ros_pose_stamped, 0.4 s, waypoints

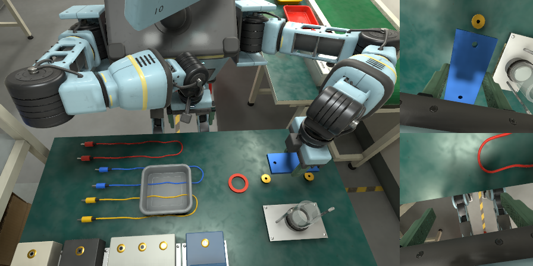R 305 33 48, 0 1 -100, 0 -100 -1, 110. L 497 280 104, 1 -1 -100, 100 -5 1, 55. Base. Camera 739 -3 644, -55 8 -83, 11 99 2
right_pose: {position: {x: 0.3049, y: 0.0333, z: 0.0475}, orientation: {x: -1.000, y: 0.001, z: 0.002, w: 0.004}}
right_gripper: {position: 0.1100}
left_pose: {position: {x: 0.4969, y: 0.2804, z: 0.1035}, orientation: {x: 0.725, y: 0.689, z: 0.000, w: 0.005}}
left_gripper: {position: 0.0555}
base: {forward: 0.0000, left: 0.0000, turn_left: 0.000}

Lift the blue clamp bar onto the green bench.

right_pose: {position: {x: 0.3048, y: 0.0333, z: 0.0475}, orientation: {x: -1.000, y: 0.001, z: 0.002, w: 0.004}}
left_pose: {position: {x: 0.4211, y: 0.2849, z: 0.0554}, orientation: {x: 0.722, y: 0.692, z: 0.000, w: 0.001}}
left_gripper: {position: 0.0495}
base: {forward: -0.0001, left: 0.0000, turn_left: 0.000}
